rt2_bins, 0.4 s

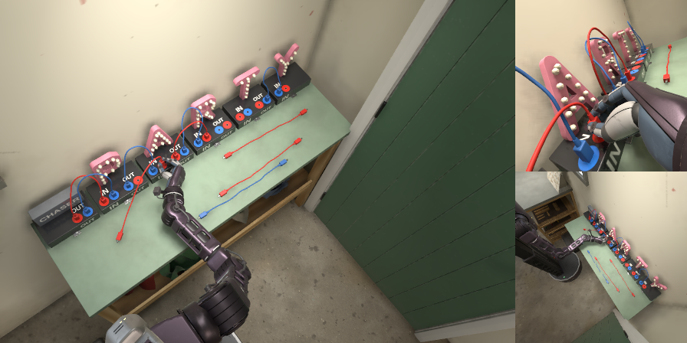R 588 -323 916, 93 8 -36, 12 -99 9, 7, tips 16 29 104, 22 48 107, 6 50 106, -8 36 47, -18 35 43. Base. Camera -17 -51 2285, 26 -34 -90, -62 -78 11

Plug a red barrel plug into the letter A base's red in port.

0 128 128 126 121 125 153 255 129 129 127 128 128 127 127 127 127 128 128 128 128 128 128 128 128 128
